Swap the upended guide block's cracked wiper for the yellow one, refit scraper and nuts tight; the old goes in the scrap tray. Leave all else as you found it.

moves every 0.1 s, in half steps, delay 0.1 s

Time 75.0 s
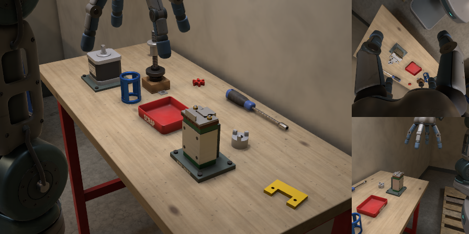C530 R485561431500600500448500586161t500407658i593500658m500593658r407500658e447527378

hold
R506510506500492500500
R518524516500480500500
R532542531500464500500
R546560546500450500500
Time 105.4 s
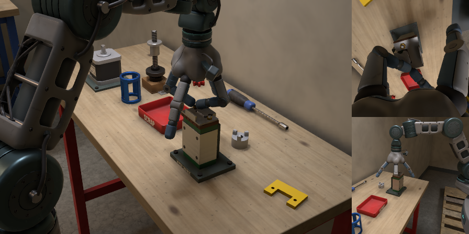C530 R511615456500600500408499539002t500490627i608500650m500510627r391500650e467539400

R500500500500384500500
R500502500500394500500t500504497m500494495r501500501
R500502500500442500500t500501499i501500499m500498498r498500499
R500502500500500500500t500499500i503500498m500501500r497500498
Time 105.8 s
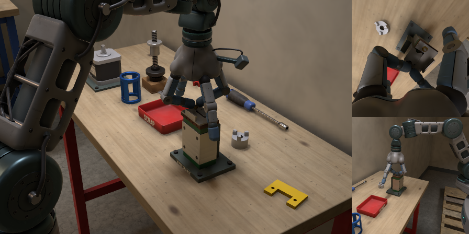C530 R511615456499600500408499462002t500490627i603500653m500511628r396500653e468540400

R500502500501560498500t500496500m500503500r498500499
R500500500500600500500m500504500e499500497
R500500500500616500500
R501500498500618500500i506500497r495500497
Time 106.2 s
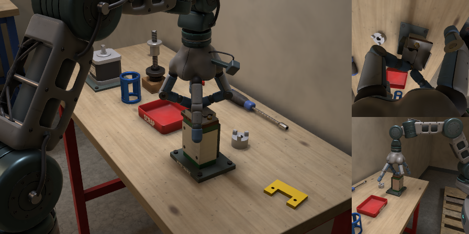C530 R511615456500600500401500511008t500486627i605500651m500513627r393500651e467539400

R500500500500618500500i512500492r494500496
R500500500500618500500i514500491r487500490
R500500500500618500500i511500492
R500498500500616500500t500505500i509500492m500495500r489500490e500500500
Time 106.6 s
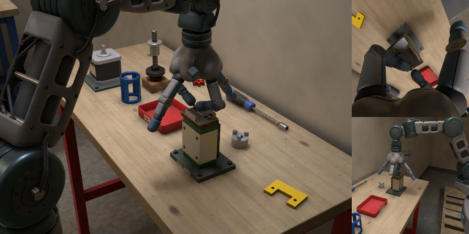C530 R511615456500600500455500589010t500486627i619500643m500515627r383500644e467538401

R500498500500606500500
R500500500500588500500t500505500m500495500
R499502502500550500500t500505500m500499500
R500502500500506500500t500501498m500498498
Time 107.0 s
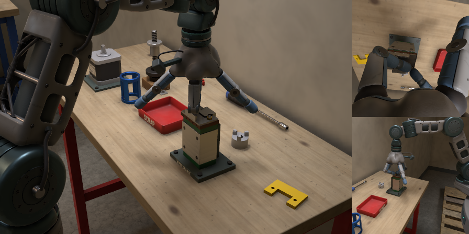C530 R511615456500600500514500599002t500490628i624500638m500511628r376500639e467538401

R500502500500452500500t500502497i498500502m500497496r502500502
R499502502500408500500i496500503m500496496r504500503
R500500500499388502500i495500504r504500504
R500500500499384502500i495500504r504500504
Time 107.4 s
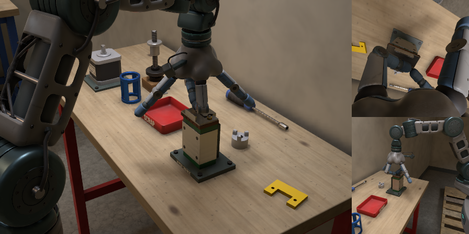C530 R511615456500600500472500596002t500490627i621500641m500511627r379500641e467538400

R500500500500384500500i493500505m500496497r507500505
R500500500501382498500t500503498i493500505r505500504e502508494
R498500499500382500500t500503497i493500505m500495496r505500504
R498500499500382500500i494500504m500494496r507500505
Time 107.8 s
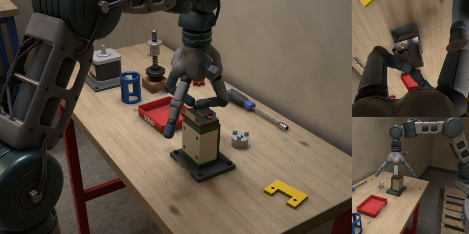C530 R511615456500600500408500539002t500490627i614500646m500511627r385500645e467539400

R498502499500384500500t500504497i494500504m500494495r506500504
R498500499500394500500t500503497i496500503m500495496r503500502
R500502500500442500500t500501499i501500500m500499499r497500498
R500502500500500500500t500499500i504500498m500501500r495500497
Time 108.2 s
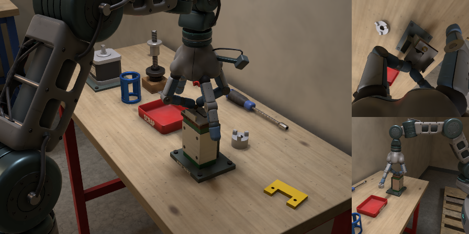C530 R511615456500600500408499461002t500490627i609500650m500511627r389500649e468540400

R500500500500560500500t500497500i504500497m500504500
R500500500500600500500t500497500
R498500499501616498500t500497500i503500498r498500498e498500499
R500500500500618500500i507500495r495500496
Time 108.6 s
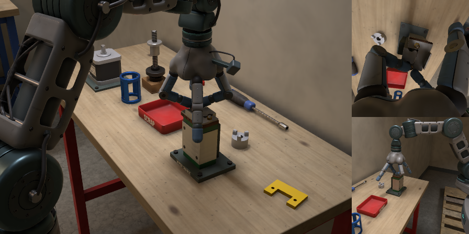C530 R511615456500600500401500511008t500487627i612500647m500514627r385500646e468539400

R500500500500618500500i508500493r494500495
R500500500500618500500i508500494r494500495
R500500500500618500500i506500495r495500495
R501500498500616500500t500505500i504500496m500495500r496500496
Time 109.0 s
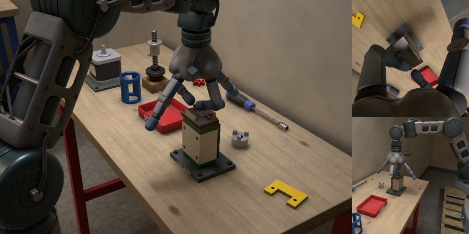C530 R511615456500600500455500589010t500486627i622500640m500515627r379500641e467538400

R502500501500606500500r497500497
R499500502500590500500t500505500m500495500
R500500500500554500500t500500499m500499499
Rt500501498i498500502m500498497r503500503
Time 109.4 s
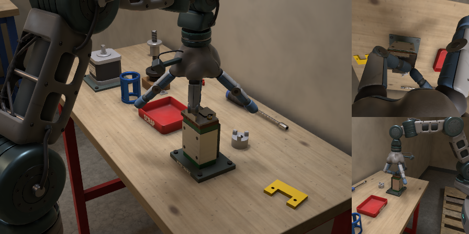C530 R511615456500600500518500598002t500490628i624500638m500511628r376500638e466537401

Ri496500503r505500504
Rt500503499i495500504m500497498r506500505
R500500500500492500500i495500504r507500505
R500500500500450500500t500503498i493500505m500496497r506500505
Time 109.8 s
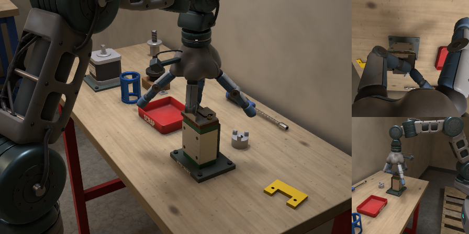C530 R511615456500600500518500598002t500490627i620500642m500511627r381500642e467537401

R500500500500406500500i493500505m500495496r506500504e504510495
R500500500500386500500t500503497i493500505r506500504
R500500500500384500500i494500504m500494495r507500505
R500500500500382500500t500504497i494500504r506500504
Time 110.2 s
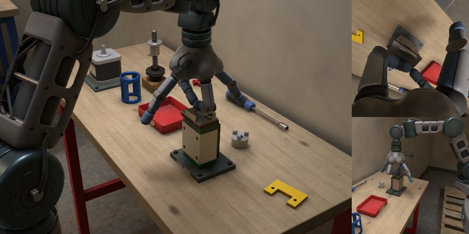C530 R511615456500600500452500587002t500490627i613500647m500511627r388500647e467538400

R500500500500382500500t500504496i494500504m500493494r506500504
R500500500500384500500i494500504r507500504
R498500499500384500500t500505496i494500504m500492494r508500504
R498500499500382500500i493500504r507500504
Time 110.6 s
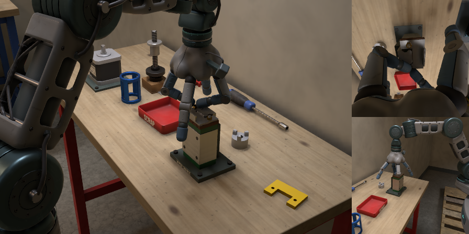C530 R511615456500600500402500519002t500490627i606500651m500511627r395500652e467539400

R498500499500392500500t500504497m500494495r503500502e501508496
Rt500501499i501500499m500498498r498500499
R498500499500502500500t500499500i504500497m500501500r496500498
R500500500500558500500t500497500i505500497m500504500
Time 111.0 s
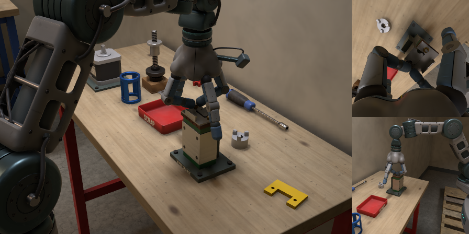C530 R511615456499600500408499462002t500490628i602500653m500511627r399500654e468540400

R500500500501596498500t500497500m500504500
R500500500501612498500
R500500500500614500500t500498500i509500495r490500493
R502498501500616500500i511500493r486500490
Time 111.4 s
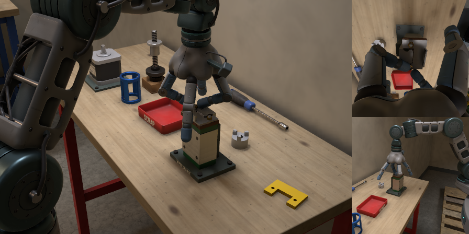C530 R511615456500600500405500530009t500487628i606500651m500514627r396500653e467539400

R500500500500614500500i512500491r486500490e500500500
R498500499500614500500i511500491r488500491
R501500498500614500500r492500494
R499500502500614500500
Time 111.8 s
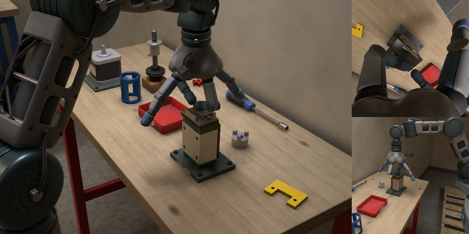C530 R511615456500600500471500596010t500486628i621500640m500514627r379500641e467538400

R500500500502614501500i503500498r497500497
R501500498502614501500
R501500498500614500500
R499500502500614500500
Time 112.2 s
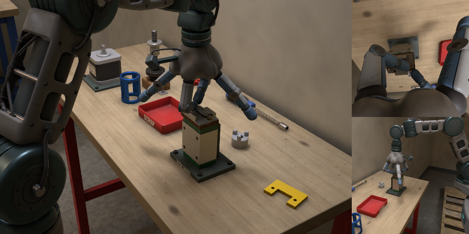C530 R511615456500600500544500590010t500486628i624500638m500514627r377500638e466537401

R499498502500614500500e500502500
R500500500502614501500
R501500498502614501500
R500500500500614500500
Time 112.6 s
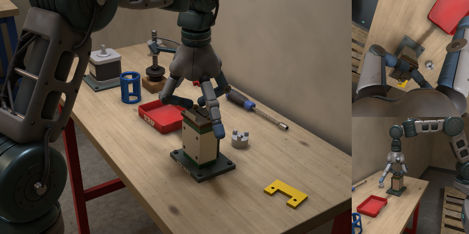C530 R511615456500600500597500525010t500486627i624500638m500514627r376500638e466537401

R500500500500612500500t500505500m500495500
R500500500500604500500
R500500500500588500500t500505500m500495500
R500500500500552500500t500500499m500495500
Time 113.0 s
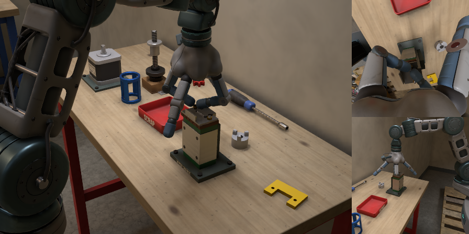C530 R511615456500600500585500448003t500490628i624500638m500511628r376500638e465535402

R500500500500518500500t500501499m500498498
Rt500502497i498500502m500497496r501500502
Ri496500504r502500503
Rt500504497i495500505m500496496r505500504
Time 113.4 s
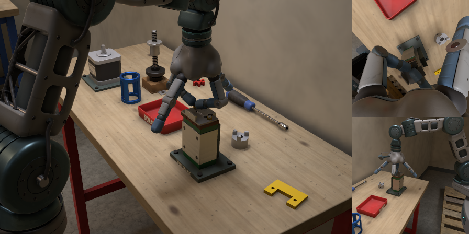C530 R511615456500600500576500435002t500490627i623500640m500510627r377500639e465535403

Ri494500505m500495496r507500506
R500500500500474500500i495500504r507500505
R500500500500428500500t500504497i495500504m500494495r507500505
R500500500500394500500i493500505r507500505
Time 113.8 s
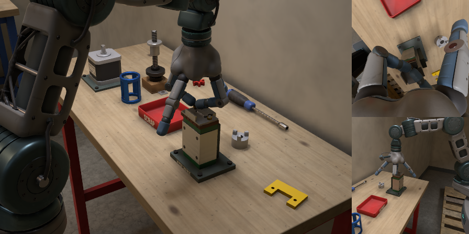C530 R511615456500600500585500447002t500490627i617500644m500511628r384500644e465535403

R500500500500384500500i493500505m500493494r507500505
R500500500500382500500i493500505r507500505e505510491
R500500500500382500500i493500505r507500505
R500500500500382500500r507500504
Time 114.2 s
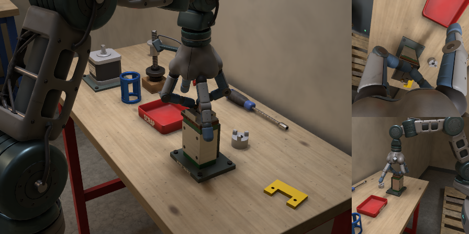C530 R511614456500600500591500541002t500490627i609500650m500511628r392500651e466537401

R500500500500382500500i497500501r507500504
R500500500500382500500i502500499
R500498500498384499500i502500499r505500502
R500498500498384499500i498500501
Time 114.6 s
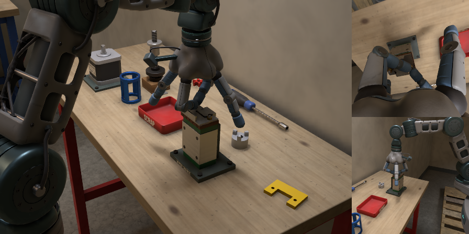C530 R511614456500600500526500597002t500490628i608500651m500511628r399500654e466537401

R500500500500382500500i499500500r503500501
R500500500500382500500
R500500500500384500500i498500501r501500501e504510495
R500500500500384500500i495500503
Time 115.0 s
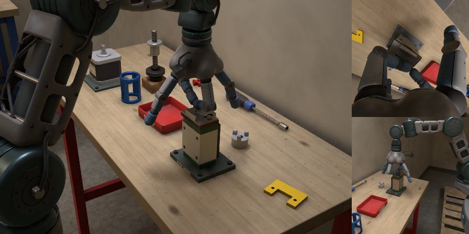C530 R511614456500600500442500582002t500490628i606500652m500510628r402500655e467538400

R500498500500384500500
R500498500500410500500
R500500500500456500500
hold
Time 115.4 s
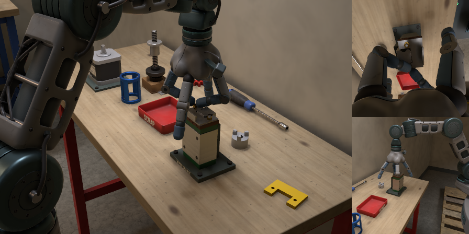C530 R511614456499600500406499533002t500490628i601500655m500511628r402500656e467539400

hold
R500494500
R500490500500506500500m500494495
R503490499500528500500t500503497
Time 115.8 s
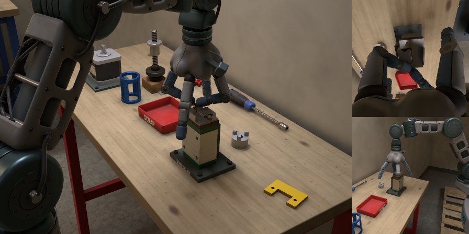C530 R511613456499600500406499533002t500490628i601500655m500511628r402500656e467539400

R507492498500556500500m500495495
R509496497500580500500
R511500497500594500500t500503498
R513500498500600500500m500495496e508504502
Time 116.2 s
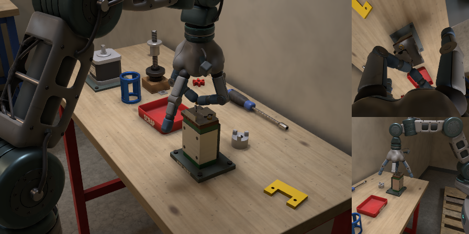C530 R513612456500600500430499571002t500490628i601500655m500511628r402500656e468538400

R511500497500600500500
R512500495500600500500
R511500497500600500500
R511500497500600500500
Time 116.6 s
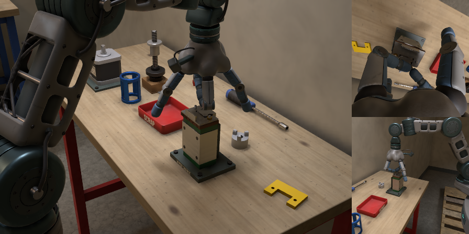C530 R515612455500600500498500600002t500490628i601500655m500510628r402500656e468538401

R511502497500596500500
R507510498500566500500
R504516499500530500500
R503512499500510500500
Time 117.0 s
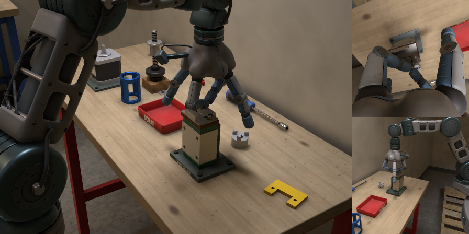C530 R517614455500600500554500584002t500490628i601500655m500510628r402500656e469538402

hold
hold
R500500500500500500500t500502498m500497497
Rt500501499m500499499
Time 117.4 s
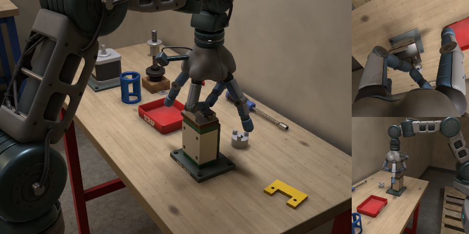C530 R518615455500600500555500584002t500490628i601500655m500510628r402500656e469538402

Rt500499500m500501500
Rt500496500m500503500
Rt500495500m500505500
Ri510500494r489500494
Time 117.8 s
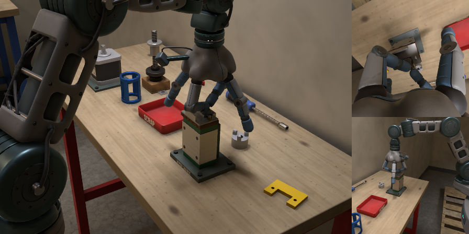C530 R518615455500600500555500583005t500488628i601500655m500512628r402500656e469538402

Ri516500489r485500491
Ri517500488r480500487
Ri514500489
Ri509500492r488500491
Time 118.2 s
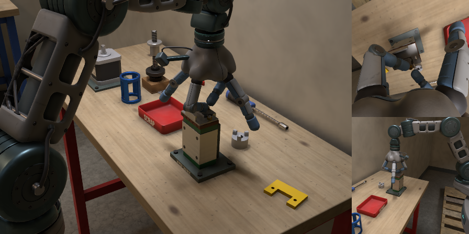C530 R518615455500600500555500584012t500485628i617500644m500515628r384500645e469538402

R499498497500502500500i506500495r492500494
R499488489500512500500m500499500
R501480475500524500500r497500497
R504488459500540500500i501500499
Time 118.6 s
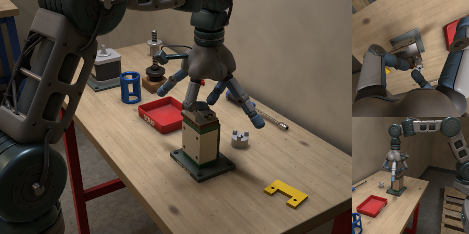C530 R518613453500600500560500580012t500485628i623500639m500515628r377500639e469538401

R504502449500548500500
R503514463500534500500
R500522485t500505500m500495500e504506489
R500518500
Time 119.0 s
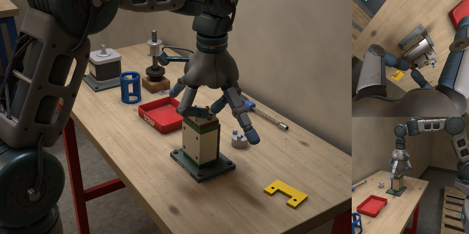C530 R518615445500600500579500561010t500485628i624500638m500514628r376500638e468536395

R500506500500500500500t500505500m500495500
Rt500501500
Rt500502497i498500502m500497496r501500501
Ri497500503r502500502
Rt500503497m500496496r503500502
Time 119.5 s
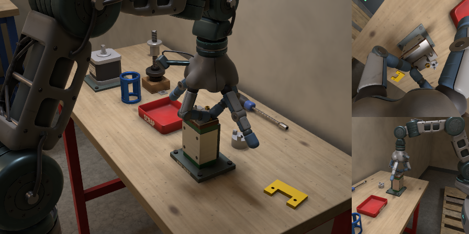C530 R518615445500600500579500561003t500489628i624500638m500511628r376500638e468536395

Ri495500504m500495497r503500503
Rt500504498i495500504m500495496r503500503
R500500500500492500500i495500504m500494496r506500505
R500500500500452500500t500504497i496500503m500494495r503500503
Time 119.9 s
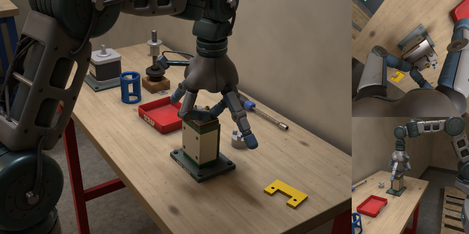C530 R518615445500600500579500561003t500489628i619500642m500511628r379500641e468536395

R500500500500408500500t500504496i497500503m500493494
R500500500500386500500t500505496i497500502m500492493r501500501
R500500500500382500500
R500500500498382499500t500505495m500491492r501500500
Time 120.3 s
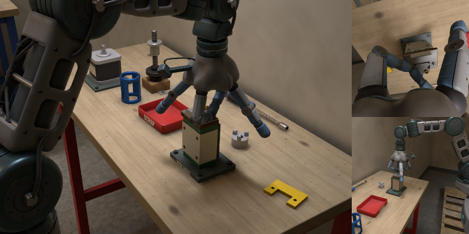C530 R518615445500600501533499594003t500489628i615500646m500511628r382500644e468537394

R500500500498382499500t500506495i498500501
R500500500500384500500
R500500500500384500500t500506494i497500502m500490491e504508495
R500500500500384500500
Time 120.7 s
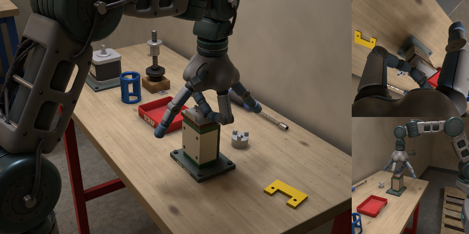C530 R518615445500600500448500586003t500489628i613500647m500511628r383500644e469537394

R500500500500394500500t500505496m500492493r501500500
R500500500500442500500t500502499i501500500m500497498r501500500
R500500500500500500500t500499500i502500499m500501500r499500500
R500500500501558498500t500496500m500504500r501500501
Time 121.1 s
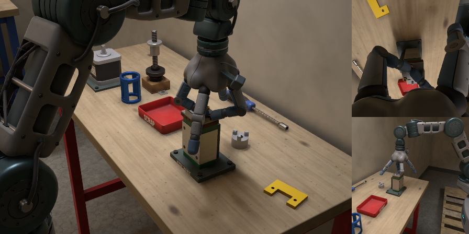C530 R518615445499600500405500533003t500489628i611500648m500511628r384500645e469539394

R500502500501600498500
R500500500500616500500r499500500
R500500500500618500500r499500499
R500500500500618500500i501500499r498500498e500500500
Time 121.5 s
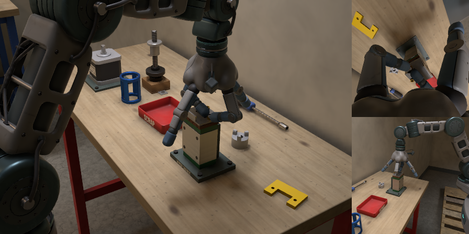C530 R518615445500600500451500587010t500485628i613500647m500514628r384500645e468537394

R500500500500618500500i503500497r498500498
R500500500502618501500i504500497r498500498
R500500500502616501500t500506499i511500492m500495500r494500494
R500500500500606500500r494500495
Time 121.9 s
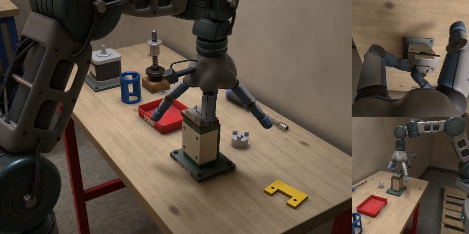C530 R518615445500600500527500596010t500485628i615500645m500515628r382500643e468537394

R500500500500588500500m500495500
R500500500500550500500t500503500m500495500
R500502500500506500500t500503497m500496496r501500501
R500502500499452502500t500507492i497500503m500490489r503500503
